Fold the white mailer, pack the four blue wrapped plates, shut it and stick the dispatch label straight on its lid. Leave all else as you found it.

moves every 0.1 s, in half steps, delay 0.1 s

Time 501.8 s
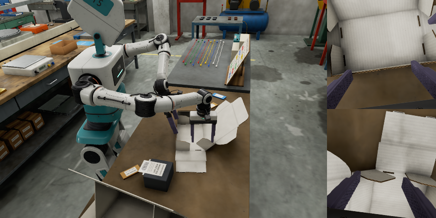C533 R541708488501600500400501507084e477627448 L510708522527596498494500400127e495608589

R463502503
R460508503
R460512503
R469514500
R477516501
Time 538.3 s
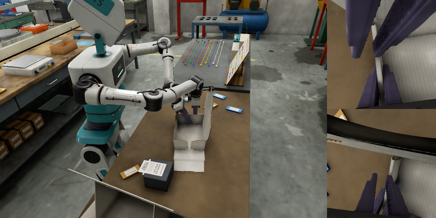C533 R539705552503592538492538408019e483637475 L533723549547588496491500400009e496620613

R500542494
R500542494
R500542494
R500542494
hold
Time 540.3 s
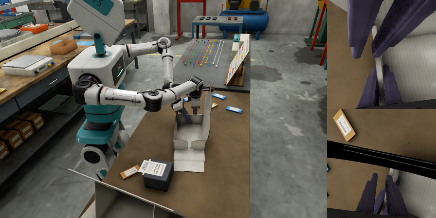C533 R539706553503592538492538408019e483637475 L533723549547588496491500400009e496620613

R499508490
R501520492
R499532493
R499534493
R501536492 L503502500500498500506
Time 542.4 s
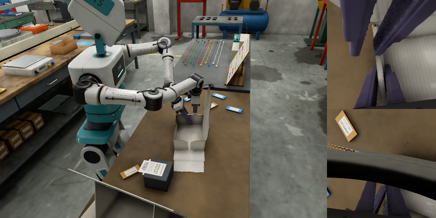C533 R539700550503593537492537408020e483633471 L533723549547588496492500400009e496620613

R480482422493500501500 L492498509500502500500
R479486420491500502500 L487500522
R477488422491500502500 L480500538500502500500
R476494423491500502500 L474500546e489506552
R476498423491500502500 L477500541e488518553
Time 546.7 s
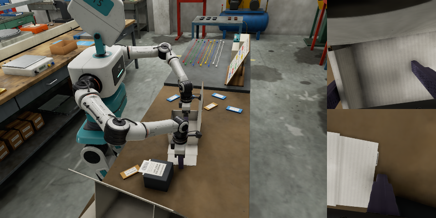C533 R513727459501600500489500401000e454635419 L526726546500600498489498401127e497627608

R503482513508500501500
R505466509516500497500
R506458516523500496500
R507456526526500496500
R509462535529500496500
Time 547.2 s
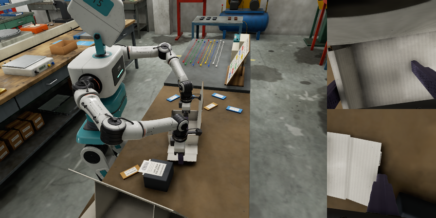C533 R513718462502599514488515402000e449632416 L526726546500600498489498401127e497627609

R510468542529500496500
R509480547529500496500
R509494550526500496500
R508510543521500497500
R507520536519500497500
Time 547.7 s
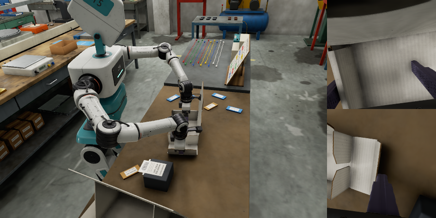C533 R514713473504593537489537408000e447634414 L526726546500600498489498401127e497627609

R505534525511500498500
R504546517
R503548513503500500500
R502540511
R502514517
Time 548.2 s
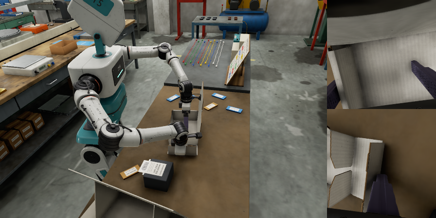C533 R515723477505591542489542410000e448640416 L526726546500600498489498401127e497627609

R503486521501498502520
R502468524508498501500
R502462524517500498540
R501472520519500497540
R503484519519500497540
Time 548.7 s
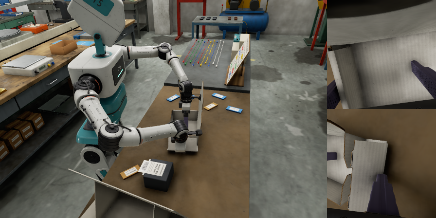C533 R516715481506587550490550414014e447639415 L526726546500600498489498401127e497627609

R503488531516498500540
R506490540511498501529e511500506
R505500533
hold
R500512503498500501500
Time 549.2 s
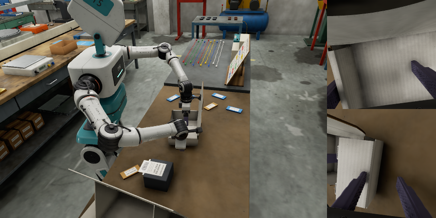C533 R516711488507581558491558419065e447639415 L526726545500600498489498401127e497627608

hold
hold
R501504507
R502496517
R502492524
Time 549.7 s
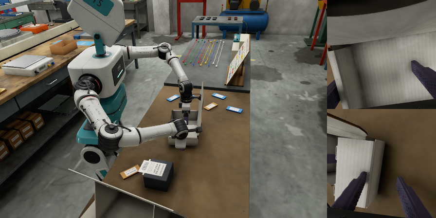C533 R517710490507581558491558419065e448639416 L526726545500600498489498401127e497627609

R504492523
R504498520
R504504517
R505498525
R506490532498500501495
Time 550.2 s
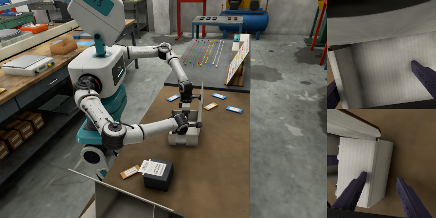C533 R517709496506582557491557419065e451639418 L526726545500600498489498401127e497627609

R507490536486500502500
R506498537474500504487
R507506533467500505500
R507514523466500506489
R505518512464500504500
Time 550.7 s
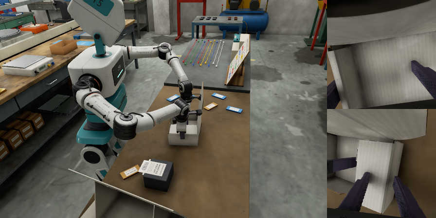C533 R518708505504593536489537408050e464633428 L526726545500600498489498401127e497627608

R503522503464500504500e548474553
R502524499464500504500e544476557 Le502504487
R502528496464500504490
R503536495471500494500
R503544495477500480490
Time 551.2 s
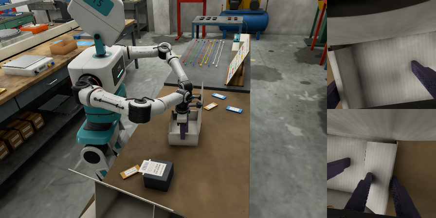C533 R518715505504600504489504401040e475628442 L526726545500600498489498401127e497627608

R502542490485502471486
R502536490495500467487
R501532492500498466500
R500528494497500466500
R500520494495500470500
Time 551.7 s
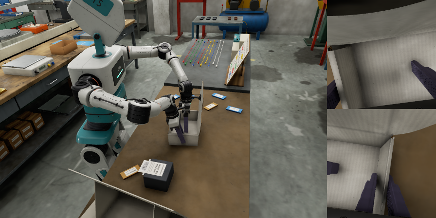C533 R519721502536593496489500401020e472629439 L526726545500600498489498401127e497627608

R502514493498500476500
R500512494500500487490
hold
hold
hold
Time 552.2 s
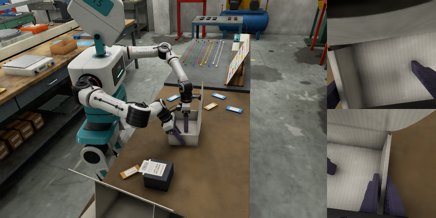C533 R519722501547588495488500401012e472632438 L526726545500600498489498401127e497627608

R500506500501500502497
hold
R501506502
hold
hold
